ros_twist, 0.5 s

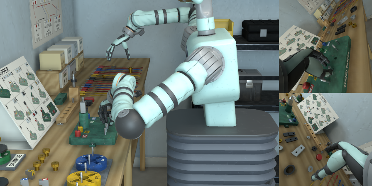R 410 -445 215, -1 0 -100, 95 33 -1, 81, tips 13 -7 104, 20 85 105, 6 88 106. L 403 21 56, 5 -7 -100, -76 64 -9, 19, tips 13 -24 105, 20 -55 105, 5 -55 105. Base. Camera 153 1704 617, 7 -96 -26, -100 -7 -1

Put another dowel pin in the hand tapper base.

right_twist: {linear: {x: 0.187, y: 0.073, z: -0.046}, angular: {x: 0.01, y: -0.01, z: -0.24}}
right_gripper: {position: 0.036}
right_thumb: {thumb_x: 0.000, thumb_y: 0.035, thumb_z: 0.001}
right_index: {index_x: 0.000, index_y: -0.034, index_z: 0.000}
right_middle: {middle_x: 0.000, middle_y: -0.036, middle_z: 0.000}
left_twist: {linear: {x: 0.036, y: 0.109, z: 0.139}, angular: {x: 0.03, y: 0.02, z: 0.15}}
left_gripper: {position: 0.019}
left_thumb: {thumb_x: 0.000, thumb_y: 0.000, thumb_z: 0.000}
left_index: {index_x: 0.000, index_y: 0.000, index_z: 0.000}
left_middle: {middle_x: 0.000, middle_y: 0.000, middle_z: 0.000}
cmd_vel: {linear: {x: 0.000, y: 0.000}, angular: {z: 0.000}}
